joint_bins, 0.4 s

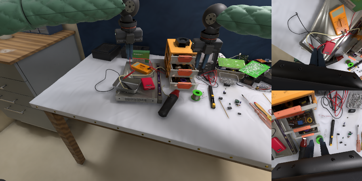R joints 105 36 -99 99 101 -89 52, 789 -103 907, 1 -2 -100, 19 -98 2, 20. L joints 109 51 -97 111 104 -92 -92, 712 225 944, 0 0 -100, 47 -88 0, 1. Torso joints 463. Camera 144 25 1232, 74 22 -64, 28 -96 0

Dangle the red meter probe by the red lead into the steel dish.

128 128 128 128 128 128 128 47 118 128 121 133 117 140 132 0 128
